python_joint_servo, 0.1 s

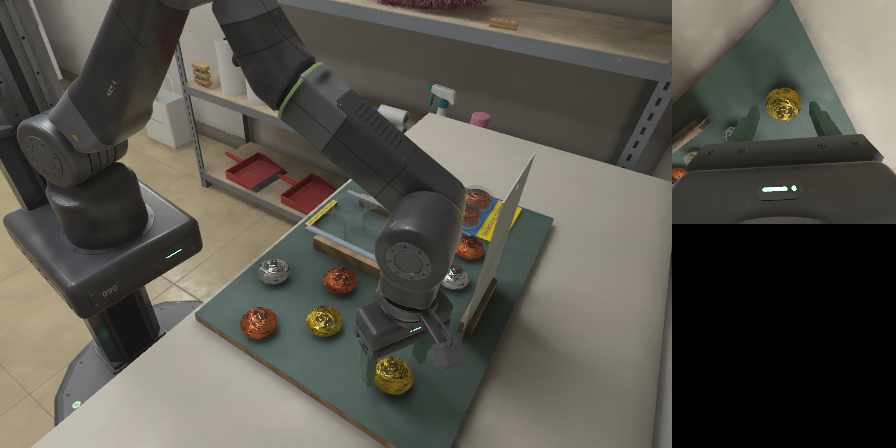R joints -16 53 68 0 59 39, 653 101 56, 0 0 -100, -40 -92 0, 72. Torso joints 431. Base. Camera 798 -210 573, -49 60 -64, 76 65 3
arm.servo_j([-0.277, 0.926, 1.189, 0.000, 1.024, 0.688])
arm.gripper.move(0.072)
torso.move(0.431)
base.move(0.000, 0.000, 0.000)

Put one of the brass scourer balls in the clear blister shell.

arm.servo_j([-0.277, 0.948, 1.200, 0.000, 0.992, 0.688])
